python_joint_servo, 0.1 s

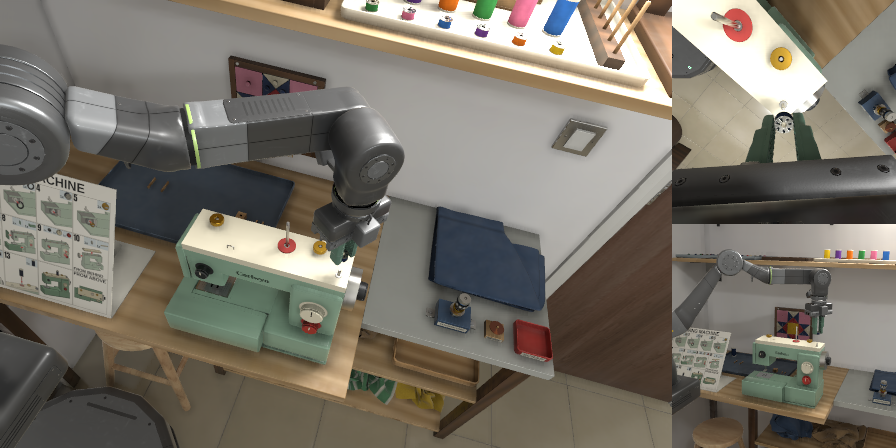R joints 56 50 40 1 89 74, 379 -586 340, 2 0 -100, 77 -64 2, 19. Torso joints 525. Base. Camera -25 -602 892, 64 6 -77, 23 -96 12
arm.servo_j([0.978, 0.879, 0.699, 0.014, 1.549, 1.288])
arm.gripper.move(0.019)
torso.move(0.525)
base.move(0.000, 0.000, 0.000)

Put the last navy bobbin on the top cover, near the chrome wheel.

arm.servo_j([0.978, 0.882, 0.723, 0.001, 1.530, 1.289])
arm.gripper.move(0.014)
